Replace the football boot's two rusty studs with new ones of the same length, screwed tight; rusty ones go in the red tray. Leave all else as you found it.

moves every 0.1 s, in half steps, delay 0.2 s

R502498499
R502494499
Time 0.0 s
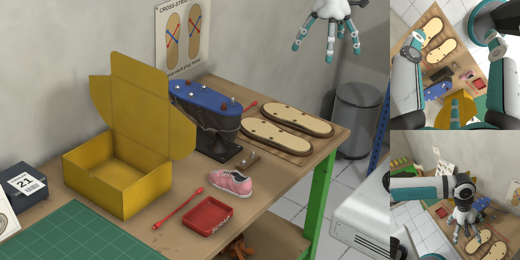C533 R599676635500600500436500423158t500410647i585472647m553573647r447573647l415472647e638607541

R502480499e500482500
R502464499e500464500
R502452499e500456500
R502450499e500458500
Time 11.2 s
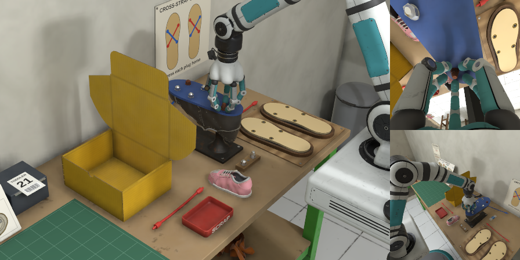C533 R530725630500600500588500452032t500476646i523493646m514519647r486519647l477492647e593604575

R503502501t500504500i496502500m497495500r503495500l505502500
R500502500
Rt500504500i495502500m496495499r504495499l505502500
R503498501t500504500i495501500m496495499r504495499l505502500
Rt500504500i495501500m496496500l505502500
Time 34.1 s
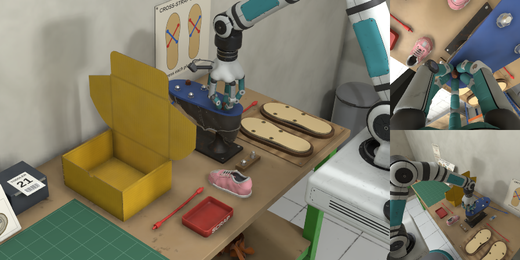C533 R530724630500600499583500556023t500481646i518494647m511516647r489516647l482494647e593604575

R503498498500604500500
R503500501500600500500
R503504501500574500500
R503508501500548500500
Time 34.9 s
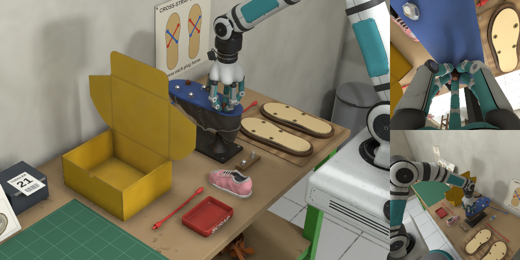C533 R530725630500600500587500452023t500481646i518494647m511516647r489516647l482494647e593604575

Rt500501501i498501500m499498500r501498500l502501500
Rt500504501i495502500m497495500r503495500l505502500
Rt500505500i495502500l505502500
Rt500506499i494502499m496495499r504495499l506502499
Rt500506499i499500499m496495499r504495499l506501499
R504498500500494500500t500501499i497501499m498498499r501498499l502500499
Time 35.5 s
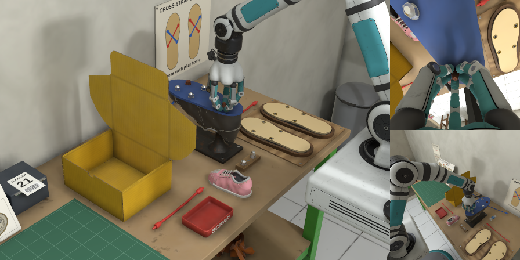C533 R530725630500600500588500452015t500484647i515495647m509513647r491512647l485496647e593604575

R504500500500456500500t500506496i491503495m495492494r505493495l508502495
R503500501500416500500t500510493i484505491m491487490r509488491l513505491
R503498501500400500500t500511494l514506491
R503498501500396500500t500512493i483505489m491485490r511488490l515506490
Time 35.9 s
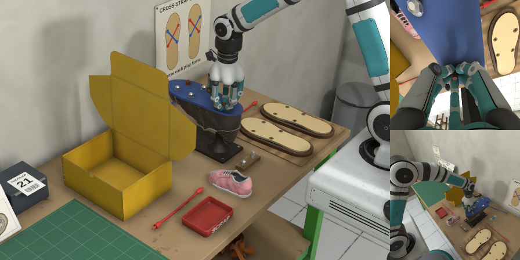C533 R530725630500600500594500465012t500485647i514496647m508511647r491510647l487495647e593604575

R502498499500396500500t500513493i481505488m491484489r512486489l517507489
R502496499500396500500
R503496501500396500500t500512493
R503498501500398500500m491483489
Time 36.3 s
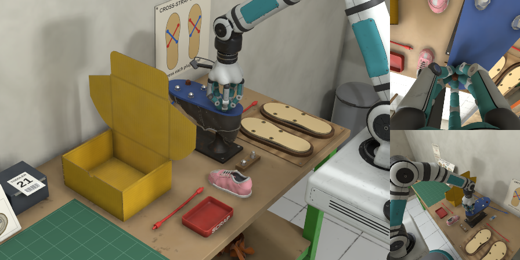C533 R530725630500600500591500541010t500487646i513496647m507511646r492510646l488496646e593604575

R503498501500398500500
R503498501498396501500
R503498501498396501500
R502498499500396500500
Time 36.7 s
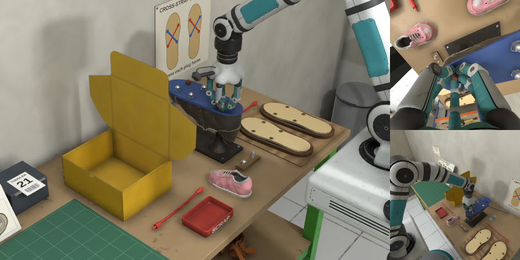C533 R530725630500600500535500593010t500487646i513496647m507511647r492510646l488496646e593604575

R502498499500396500500
R502498499500396500500
R503498498500396500500m492483489r512487489
R503498498500396500500
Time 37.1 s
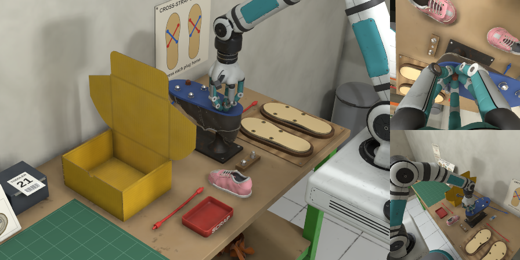C533 R530725630500600500458500591010t500487646i513496647m507511647r492510646l488496646e593604575

R502498499500396500500
R503498498500396500500
R503498498500396500500
R503498498500398500500m492482488r513487489l516507490
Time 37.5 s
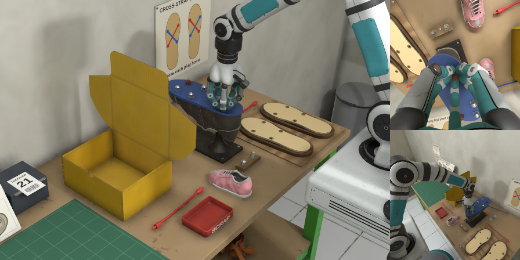C533 R530725630500600500406500533010t500487646i513496647m507511647r492510646l488496646e593604575

R504498500500398500500
R504498500500396500500
R503498498502396499500
R503498498502396499500
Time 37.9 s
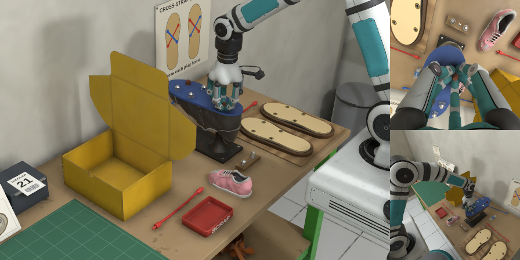C533 R530725630500600500410500457010t500487646i513496647m507511647r493510646l488496646e593604575

R504498500500396500500
R504498500500396500500
R504498500500398500500
R504498500500428500500
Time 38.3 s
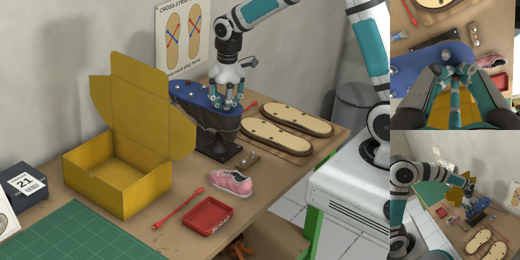C533 R530725630500600500468500405010t500487646i513496647m507511647r493510646l488496646e593604575

R504498500500470500500
hold
Ri481505488m493482488
Rt500511494i483504490m492484490r511488490l514506491
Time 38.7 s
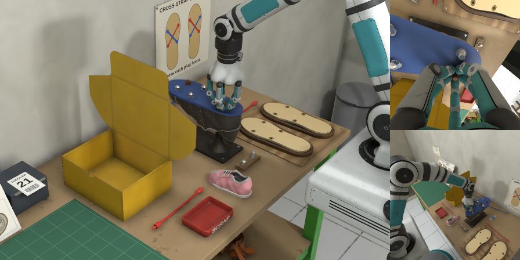C533 R530725630500600500520500402010t500487646i513496647m507511647r493510646l488496646e593604575

Rt500505497i492502496m497492496r505494496l507503496
R504496500t500499500i500501500m500501500r500500501l500500501
R504492500i501500500r500501500l499500500
R503488501r500501499
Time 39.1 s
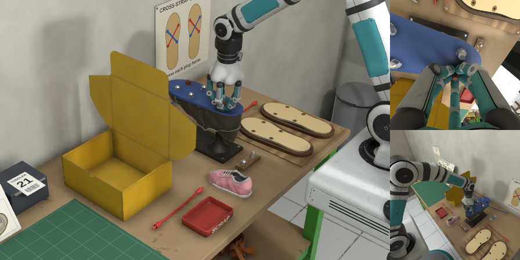C533 R530725630500600500520500402011t500486646i514495647m508511647r492510647l488496646e593604575

R503490501t500500499i500500499m501500499l500500498
Rt500499499i502499499m502501499r499501499l499500499
R503498501500512500500t500497500i503499500m503503500r498503500l497499500
R503498501500528500500i503499500
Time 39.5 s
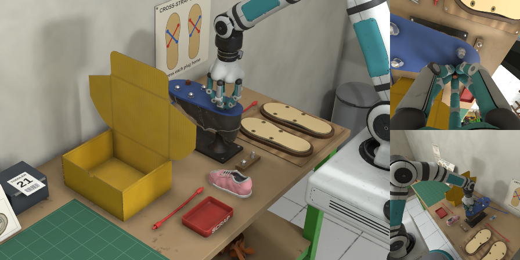C533 R530724630500600500519500402013t500485646i515495647m508512646r492511646l486496646e594603574

R502498499500556500500r498503500l497499500
R502498499500584500500t500499500l498499500
R502498499500598500500t500499500
R503498501500602500500
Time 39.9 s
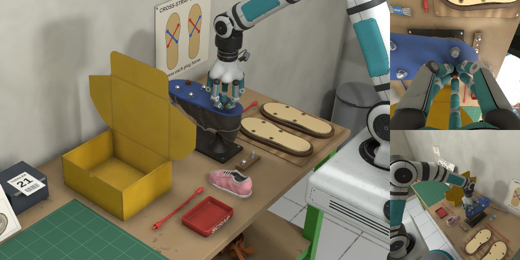C533 R530724630500600500487500401020t500482646i518494646m511515647r490514646l483495646e594603574

R503498501500602500500
R503498501500602500500
R502498499500604500500
R503498498501604502500
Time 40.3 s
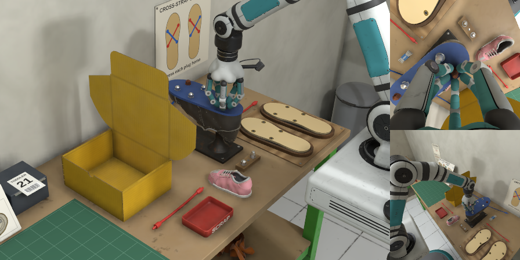C533 R530724630500600500422500438021t500481646i518494646m511515647r489515646l482494646e594604574

R504498500501602502500
R503498501498602501500
R503498501498604501500
R503498501500604500500
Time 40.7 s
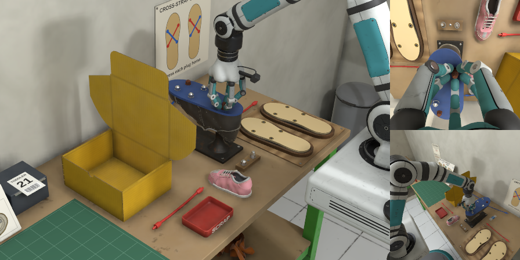C533 R530724630500600500401500512021t500481646i518494646m511515647r489515646l482494646e594603574

R502498499500602500500
R502498499500602500500
R503498501500602500500
R503500501500604500500
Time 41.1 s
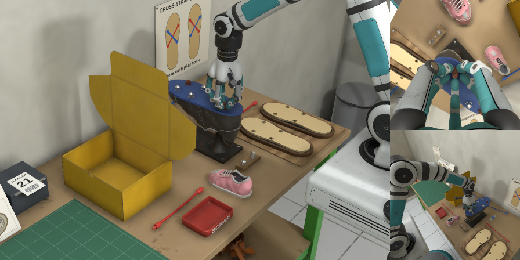C533 R530724630500600500439500579021t500481646i518494646m511515647r489515646l482494646e594604574

R503500501501604502500
R502498499501602502500
R503496498500602500500
R504498500500602500500
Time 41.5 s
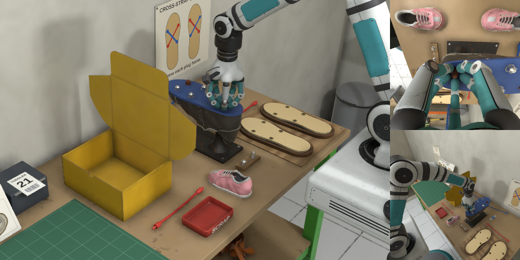C533 R530724630500600500513500599021t500481646i518494646m511515647r489515646l482494646e593604575

R503498501500604500500
R503498501500604500500
R502498499501602502500
R502498499501602502500
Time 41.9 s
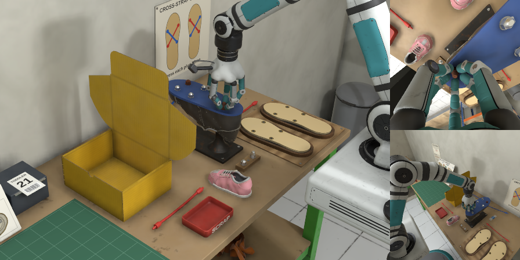C533 R530724630501600500579500561021t500481646i518494646m511515647r489515646l482494646e594604575

R503498501500602500500
R503500501500602500500
R503504501500584500500
R503508498500556500500
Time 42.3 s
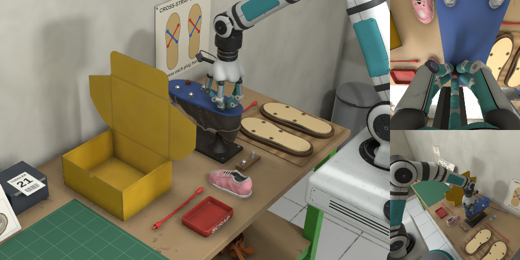C533 R530724630500600500599500487021t500481646i518494646m511515647r489515646l482494646e594604575

R502506499501530502500
hold
R503498501500502500500
hold
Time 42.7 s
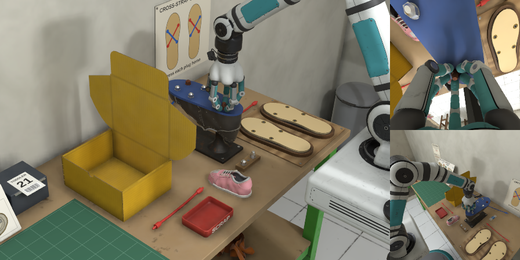C533 R530725630500600500588500452021t500481646i518494646m511515647r489515646l482494646e593604575

Rm499499500
Rt500504500i496501500m497496500r502498500l503501500
R503500498r502497500l504501500
Rt500504500i495501500m497495499l504501500
Rt500499500i495502500m497495499r502497500l505501500
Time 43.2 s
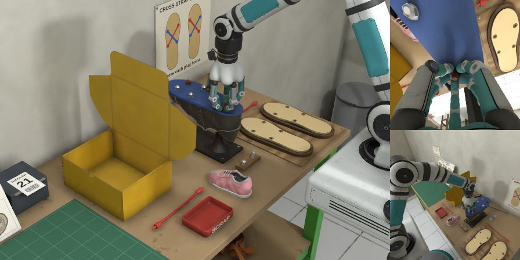C533 R530725630500600500587500452020t500482646i517494647m510514647r489515646l483495646e593604575

Rt500499500i499500500m500499500r502497501l505501500
R502498499500498500500r502497501l500500499
R502500499500468500500i500500499m500500499r503496500l500500499
R503500501500426500500t500501500i497501499m498498499r501498499l503501499
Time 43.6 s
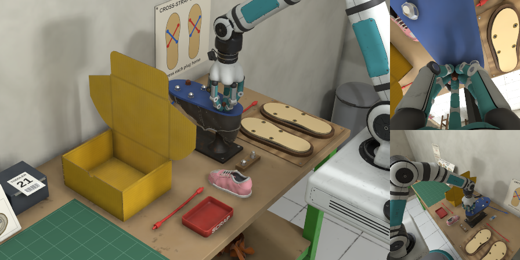C533 R530725630500600500588500452014t500483647i514495648m508511647r491512647l486495648e593604575

R503498501500402500500t500506497i489503495m494492495r506493495l510504496
R501498502500398500500t500511494i483505490m490486491r510488490l517506491
R501498502500398500500t500513492i479506487m489483487r512485487l519507487
R502498499498396501500t500511494m489484488
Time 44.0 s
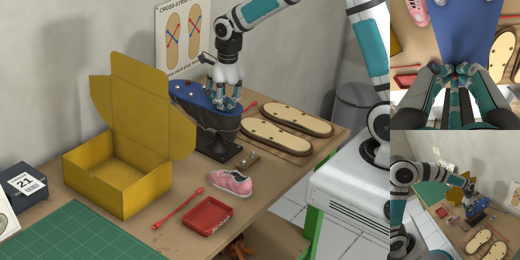C533 R531725630500600500600500497012t500484647i515496647m507511647r492510647l487496647e593604575

R500498500498396501500i480504488
R500498500500396500500r511486489l518506489
R502498499501396502500m490484488
R502498499500396500500
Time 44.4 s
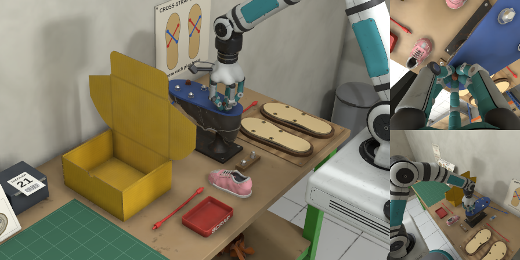C533 R531725630500600499573500568009t500486646i514498647m506510646r493509646l489496646e593604575

R501498497500396500500
R501498497500396500500
R501498497500396500500
R502498496500396500500
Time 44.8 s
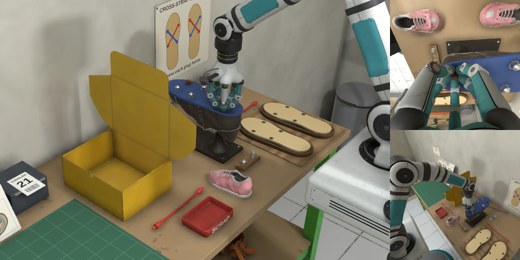C533 R530725631500600500502500600009t500486646i514498647m506510646r493509646l489496646e593604575

R503498498500398500500
R503498498499398498500
R503498498499396498500i480503488l518507488
R503498498500396500500
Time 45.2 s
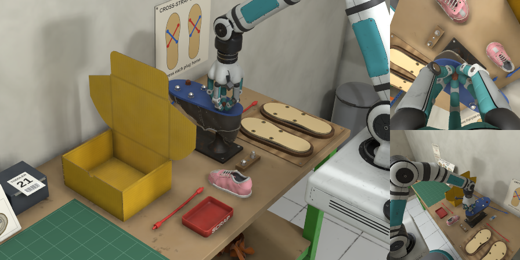C533 R530725631500600501430500572009t500486646i514498647m506510646r493509646l489496647e593604575

R505498497500396500500
R505498497500396500500
R505498497499396498500
R506498499499396498500
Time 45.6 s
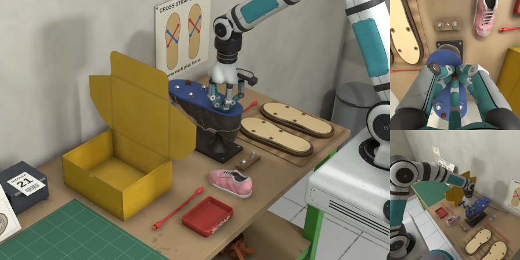C533 R530725631500600501400500501009t500486646i514497647m506510646r493509646l488496647e593604575

R506498499500396500500
R506498499500398500500i479502488m491483488r511486489
R504498500500398500500
R504496500500396500500
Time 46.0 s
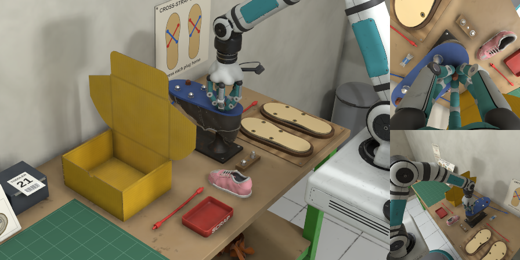C533 R530725630500600500430500429009t500486646i514497647m506510646r493509646l488496647e593604575

R505496502500396500500
R505496502500416500500
R504492502500458500500
R503490501
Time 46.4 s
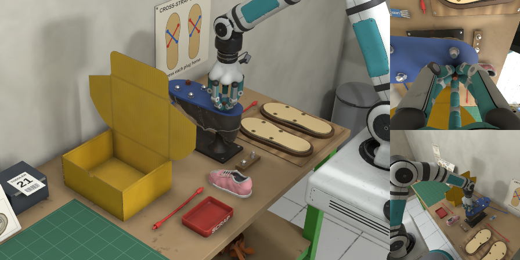C533 R530725630500600500501500400009t500486646i514497647m507510646r493509646l488496646e593604575

R503494501500500500500
Ri479503487r509487490
hold
hold
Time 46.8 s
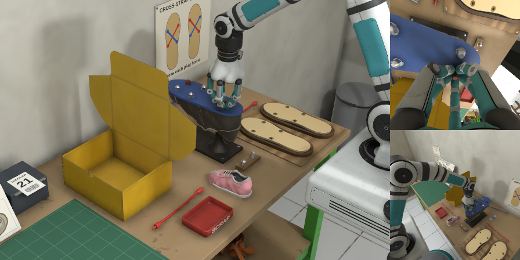C533 R530724630500600500520500402009t500485646i514496647m507510646r493509646l489496646e594604575

R503486498m489485489
R504474495
R503468477500504500500
R502474455500506500500
R504498431500510500500
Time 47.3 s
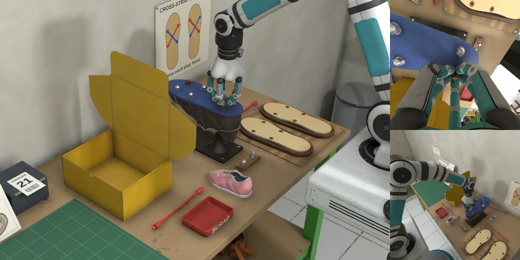C533 R530721630500600500519500402009t500485646i514496647m507510646r493509646l489496646e595603573

R505524412500514500500
R506534405500516500500
R505536403500516500500
R506536405498514501500
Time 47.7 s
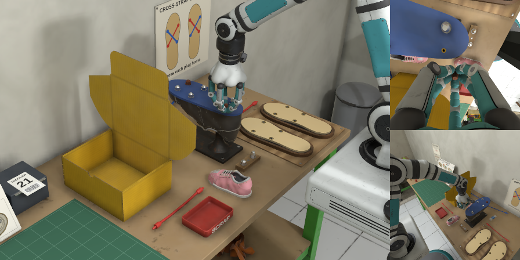C533 R531721616500600500512500401009t500485646i514496647m507510646r493509646l489496646e598599566

R506536405498514501500
R506536405498516501500
R503536404498516501500
R500536406498514501500
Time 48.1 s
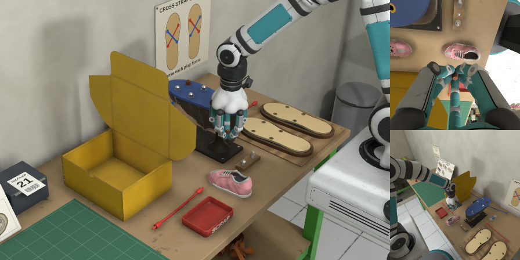C533 R532729594500600501500501400009t500485646i514496647m507510646r493509646l489496646e598598560

R495536406498514501500m489485488r508487491l519506487
R486536407498516501500
R478536412500516500500
R466532423500514500500
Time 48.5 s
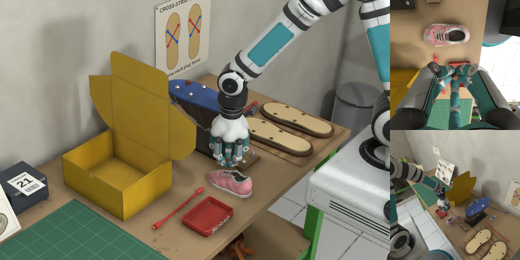C533 R531738573500600500488500401009t500485646i514496647m507510646r493509646l489496646e595598554

R456526438498510501500m490485489l517506489
R456518458498508501500
R460512474498506501500
R472506484
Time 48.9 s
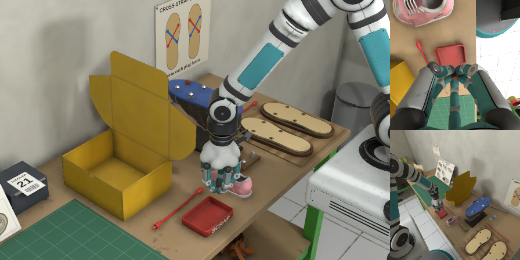C533 R523745556501600501478501402009t500485646i514496647m506510646r493508646l490496646e585602549

R482504489498502501500
R493500495
hold
hold
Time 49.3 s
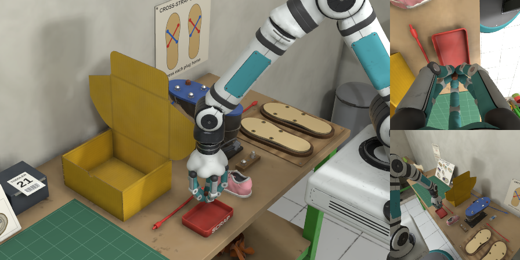C533 R516748551501600500475500403009t500485646i514496647m506510646r493508646l490496646e580605548

R503508501
R503524501
R500544500i479503487m491484489r509488491l516506489
R502558499
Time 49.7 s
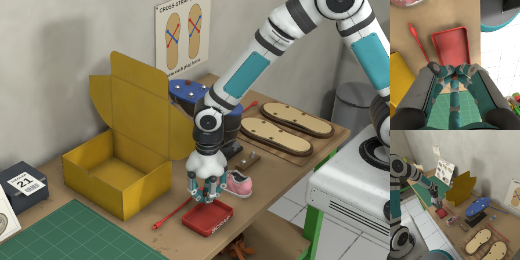C533 R516749551500600500474500403009t500485646i514496647m506510646r493508646l490496646e579606548

R502558499
R503548501
R503532501
R503520501
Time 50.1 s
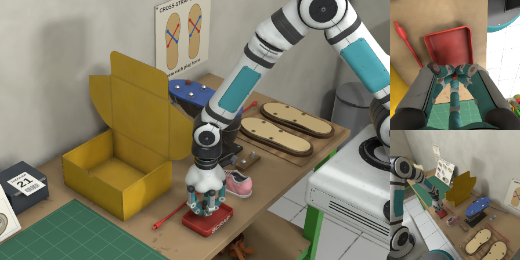C533 R516760551501600500475500403009t500485646i514496647m506510646r493509646l490497646e571612548

hold
hold
hold
hold
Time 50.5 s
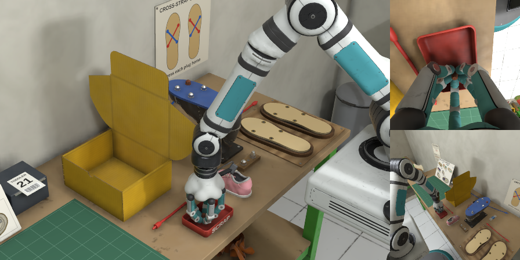C533 R516766551500600500475500403009t500485646i514496647m506510646r493509646l490497646e567615548

Rt500506497i489502494m495492495r505494496l508503495
Rt500501500i499500500m500499500r500499500l501500500
Rt500499500i501500500m500501500r500501500l499500500
Rm500500499r500500499
Rt500499499i500500499m500500499r500500499l500500499
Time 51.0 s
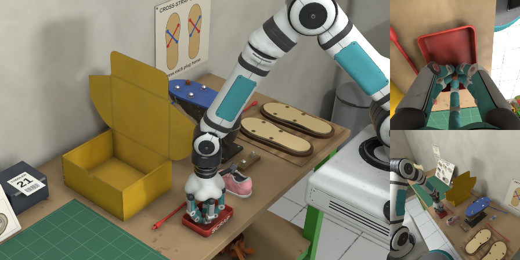C533 R516766551500600500475500403011t500485647i515496647m507510647r493509647l489496646e567615548

Rm500500499r499501499l500500499
Rt500497499i502499499m501502499r498502500l498499499
Rt500497500m502502499r498502500l498499499
Rt500498500m501502500
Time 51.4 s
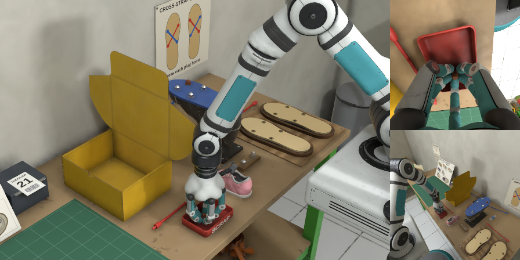C533 R516766551500600500475500403014t500483646i517496647m508512647r492510646l487496646e567615548

Rt500500501i501499500m502502500r498503500l497499500
Rm502502501l497499501
Ri500499500r499503500
hold
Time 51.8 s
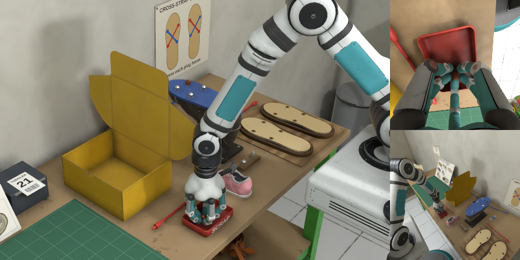C533 R516766551500600500475500403019t500480646i518495647m509514646r490512646l485495645e567615548

hold
R503486501t500498500i502499500m502502500r499502500l497499500
R505472502
R511452507501502502500m501502500
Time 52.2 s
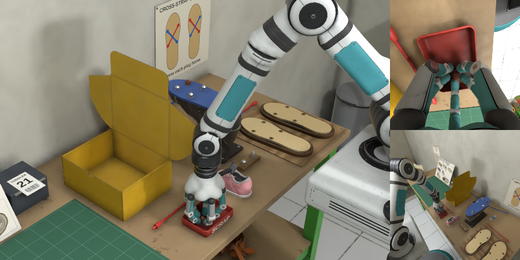C533 R516766551500600500475500403022t500481647i518494647m511515646r489515646l483494646e567615548

R521436516501504502500
R542432534500508500500
R563440550500512500500
R571448561500514500500
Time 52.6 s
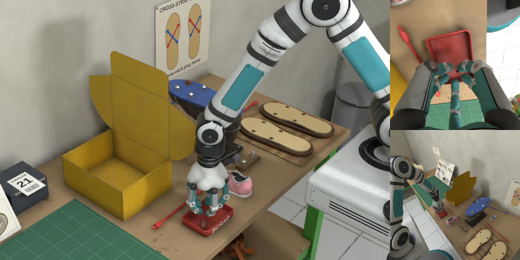C533 R518756553499600500473500404026t500479647i520494647m512517646r488517646l480493646e575608549

R571454565501514502500
R570464571501514502500
R568472576501514502500
R567482582502516499500
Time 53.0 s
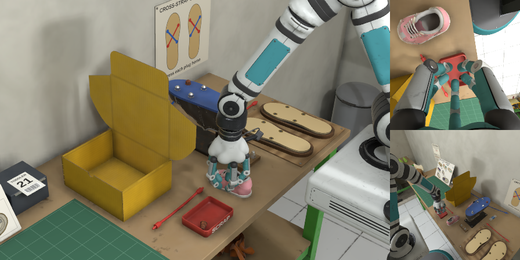C533 R532744565498600500464500407026t500479647i520494647m512517646r488517646l480493646e592599553

R564490585502516499500
R561498587503516501500
R560504590503516501500
R554512591503516501500
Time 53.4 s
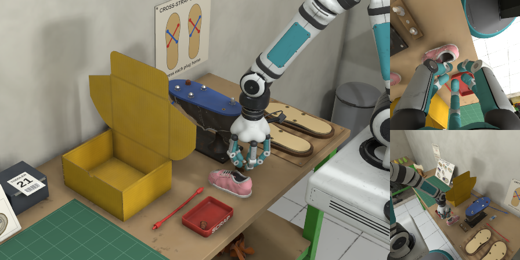C533 R546740583497600501453499412026t500479647i520494647m512517647r488517646l480493646e603596557

R550522591504516500500
R540538590504514500500
R530550586503514501500
R516556581503512501500
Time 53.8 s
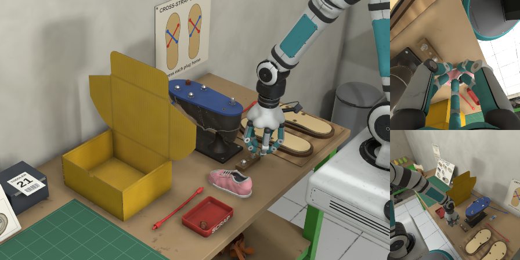C533 R558743603497600502442500418026t500479647i520494647m512517647r488517646l480493646e605596564

R501556571504508500500
R479544553
R462532535502502499500
R469532518
